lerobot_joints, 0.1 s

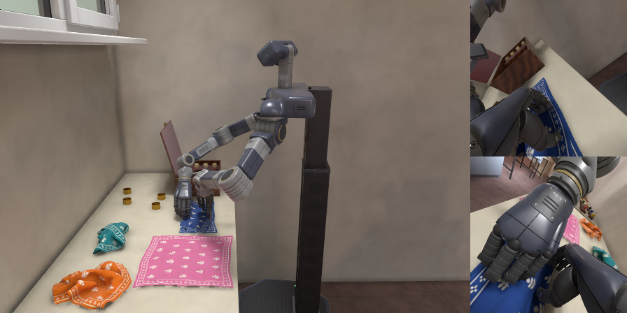R joints 6 62 -91 61 98 -49 -56, 449 120 821, -1 2 -100, -15 99 2, 50, tips 15 15 124, 21 79 126, 4 80 125, -12 79 122, -27 82 109. L joints 64 63 -119 104 83 -41 -45, 353 106 820, 1 -3 -100, -15 99 -3, 50, tips 15 -14 124, 21 -79 126, 4 -80 125, -13 -79 122, -28 -81 109. Torso joints 612. Base. Camera 42 1574 1542, 12 -95 -29, -99 -13 0
{"right_j1.pos": 5.5, "right_j2.pos": 62.0, "right_j3.pos": -91.2, "right_j4.pos": 60.6, "right_j5.pos": 97.6, "right_j6.pos": -49.1, "right_j7.pos": -55.5, "right_grip.pos": 52, "right_thumb_x.pos": 15.1, "right_thumb_y.pos": 14.8, "right_thumb_z.pos": 124.2, "right_index_x.pos": 21.0, "right_index_y.pos": 79.2, "right_index_z.pos": 125.5, "right_middle_x.pos": 3.6, "right_middle_y.pos": 79.8, "right_middle_z.pos": 125.5, "right_ring_x.pos": -12.4, "right_ring_y.pos": 79.4, "right_ring_z.pos": 121.6, "right_little_x.pos": -27.4, "right_little_y.pos": 81.7, "right_little_z.pos": 108.8, "left_j1.pos": 64.3, "left_j2.pos": 63.2, "left_j3.pos": -118.5, "left_j4.pos": 104.0, "left_j5.pos": 83.0, "left_j6.pos": -40.7, "left_j7.pos": -45.4, "left_grip.pos": 52, "left_thumb_x.pos": 15.2, "left_thumb_y.pos": -14.4, "left_thumb_z.pos": 124.0, "left_index_x.pos": 20.9, "left_index_y.pos": -79.4, "left_index_z.pos": 125.5, "left_middle_x.pos": 4.1, "left_middle_y.pos": -79.7, "left_middle_z.pos": 125.1, "left_ring_x.pos": -12.5, "left_ring_y.pos": -79.5, "left_ring_z.pos": 121.6, "left_little_x.pos": -27.8, "left_little_y.pos": -81.2, "left_little_z.pos": 109.5, "t1.pos": 612.1, "forward.pos": 0.0, "left.pos": 0.0, "turn_left.pos": 0.0}

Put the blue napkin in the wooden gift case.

{"right_j1.pos": 4.9, "right_j2.pos": 61.3, "right_j3.pos": -91.0, "right_j4.pos": 59.2, "right_j5.pos": 97.7, "right_j6.pos": -48.7, "right_j7.pos": -56.8, "right_grip.pos": 52, "right_thumb_x.pos": 15.2, "right_thumb_y.pos": 14.6, "right_thumb_z.pos": 124.2, "right_index_x.pos": 21.0, "right_index_y.pos": 79.4, "right_index_z.pos": 125.5, "right_middle_x.pos": 3.6, "right_middle_y.pos": 79.8, "right_middle_z.pos": 125.4, "right_ring_x.pos": -12.3, "right_ring_y.pos": 79.6, "right_ring_z.pos": 121.6, "right_little_x.pos": -27.4, "right_little_y.pos": 82.4, "right_little_z.pos": 108.8, "left_j1.pos": 64.0, "left_j2.pos": 63.0, "left_j3.pos": -119.6, "left_j4.pos": 102.9, "left_j5.pos": 83.3, "left_j6.pos": -39.5, "left_j7.pos": -46.3, "left_grip.pos": 52, "left_thumb_x.pos": 15.2, "left_thumb_y.pos": -14.3, "left_thumb_z.pos": 124.0, "left_index_x.pos": 20.9, "left_index_y.pos": -79.6, "left_index_z.pos": 125.6, "left_middle_x.pos": 4.1, "left_middle_y.pos": -79.8, "left_middle_z.pos": 125.0, "left_ring_x.pos": -12.5, "left_ring_y.pos": -79.6, "left_ring_z.pos": 121.6, "left_little_x.pos": -27.8, "left_little_y.pos": -81.4, "left_little_z.pos": 109.5, "t1.pos": 611.7, "forward.pos": -0.2, "left.pos": 0.1, "turn_left.pos": 0.0}
